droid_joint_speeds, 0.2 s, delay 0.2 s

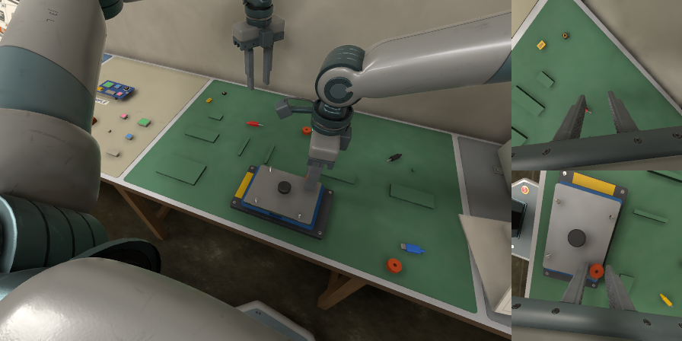R joints 110 3 -111 107 105 -66 -7, 473 84 57, 0 0 -100, 97 25 0, 33. L joints 109 42 -115 79 106 -81 -88, 698 347 105, 0 0 -100, 86 -51 0, 43. Torso joints 577. Base. Camera 122 38 512, 54 30 -79, 48 -88 0

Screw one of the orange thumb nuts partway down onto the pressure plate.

[-0.13, 0.04, 0.14, -0.02, -0.08, -0.17, -2.06, 0.74, 0.00, 0.00, 0.00, 0.00, 0.00, -0.01, 0.00, 0.66, -0.004, 0.000, 0.000, 0.00]
